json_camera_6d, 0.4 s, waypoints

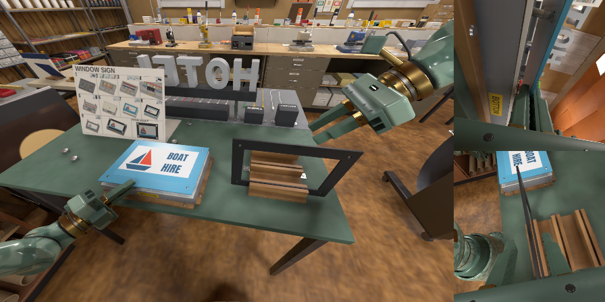R 197 -42 327, -64 48 61, 16 -69 71, 36. L -287 101 451, 60 -55 58, 0 -72 -69, 3. Base. Head 0 44. Camera 449, 0 -72 -70
{"right": {"position": [0.197, -0.042, 0.327], "rotation": [-0.754, -0.550, -0.360, 0.163, -0.687, 0.709], "gripper": 0.036}, "left": {"position": [-0.287, 0.101, 0.451], "rotation": [-0.801, -0.410, 0.435, -0.003, -0.725, -0.689], "gripper": 0.003}, "base": [0.000, 0.000, 0.000], "head": [0.001, 0.768]}

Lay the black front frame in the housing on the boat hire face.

{"right": {"position": [0.197, -0.031, 0.336], "rotation": [-0.753, -0.550, -0.360, 0.163, -0.687, 0.708], "gripper": 0.036}, "left": {"position": [-0.286, 0.101, 0.451], "rotation": [-0.802, -0.408, 0.437, -0.003, -0.729, -0.685], "gripper": 0.000}, "base": [0.000, 0.000, 0.000], "head": [0.001, 0.768]}
